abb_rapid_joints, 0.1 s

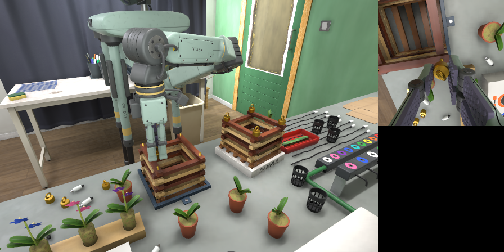R joints -34 115 77 99 63 98 -149, 667 -166 176, 0 0 -100, 98 -18 0, 22. Torso joints 581. Base. Camera 1097 -297 471, -79 41 -46, 47 88 -1
MoveAbsJ [-34.4,114.9,77.2,98.9,63.2,97.7,-148.9], vmax, fine, tool0;
g_MoveTo 21.9;
Set_torso [581.2];
Set_base [0.0,0.0,0.0];

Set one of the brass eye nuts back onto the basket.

MoveAbsJ [-34.7,113.5,78.8,101.1,64.8,95.6,-149.6], vmax, fine, tool0;
g_MoveTo 16.2;
